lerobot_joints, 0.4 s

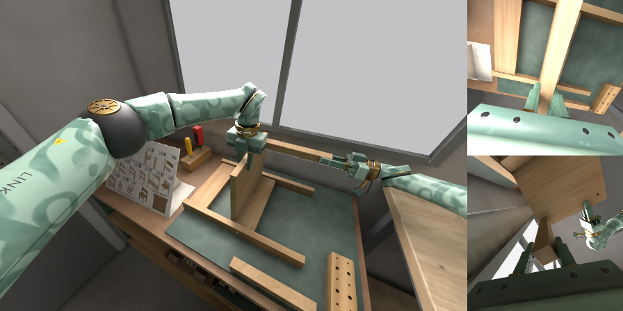R joints 82 50 -102 50 -5 80 55, 631 -299 260, 41 91 0, -89 40 23, 40. L joints 109 -1 -102 56 -108 106 -3, 561 -8 274, -1 1 -100, -41 -91 0, 20. Torso joints 327. Base. Head 3 36. Camera 158 5 609, 80 5 -59, 6 -100 0
{"right_j1.pos": 82.5, "right_j2.pos": 49.6, "right_j3.pos": -101.8, "right_j4.pos": 50.4, "right_j5.pos": -4.8, "right_j6.pos": 80.4, "right_j7.pos": 54.5, "right_grip.pos": 36, "left_j1.pos": 108.5, "left_j2.pos": -0.6, "left_j3.pos": -101.6, "left_j4.pos": 56.0, "left_j5.pos": -107.5, "left_j6.pos": 105.6, "left_j7.pos": -2.7, "left_grip.pos": 18, "t1.pos": 327.3, "forward.pos": 0.0, "left.pos": 0.0, "turn_left.pos": 0.0, "pan.pos": 3.4, "tilt.pos": 36.4}

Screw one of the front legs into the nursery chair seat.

{"right_j1.pos": 82.9, "right_j2.pos": 49.3, "right_j3.pos": -102.8, "right_j4.pos": 49.9, "right_j5.pos": -4.6, "right_j6.pos": 81.3, "right_j7.pos": 58.8, "right_grip.pos": 0, "left_j1.pos": 108.5, "left_j2.pos": -0.6, "left_j3.pos": -101.5, "left_j4.pos": 56.0, "left_j5.pos": -107.4, "left_j6.pos": 105.6, "left_j7.pos": -2.9, "left_grip.pos": 0, "t1.pos": 327.4, "forward.pos": 0.0, "left.pos": 0.0, "turn_left.pos": 0.0, "pan.pos": 3.4, "tilt.pos": 36.4}
